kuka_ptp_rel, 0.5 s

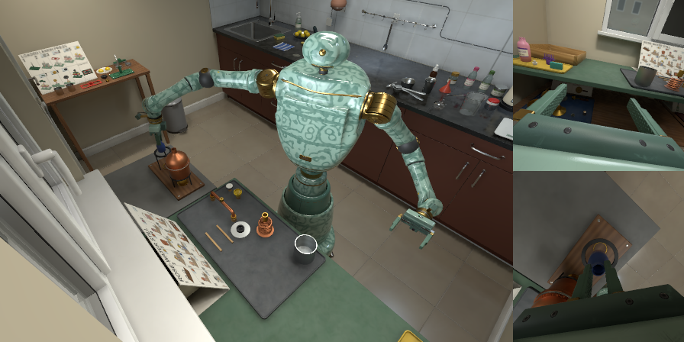R joints 72 86 -80 61 117 -85 -123, 360 -718 194, 6 -8 -99, -84 -54 -1, 22. L joints -33 28 31 81 -49 67 -142, 289 498 86, 95 -31 -7, -31 -95 -5, 110. Torso joints 358. Base. Camera 1117 286 1058, -63 -36 -69, -48 88 -2

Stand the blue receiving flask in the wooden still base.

R: PTP_REL {A1 -2.17, A2 -4.45, A3 -9.93, A4 -5.05, A5 1.47, A6 13.29, A7 -6.42}
R: GRIP(18.2)
L: PTP_REL {A1 -0.05, A2 0.01, A3 0.05, A4 0.06, A5 0.03, A6 0.01, A7 0.03}
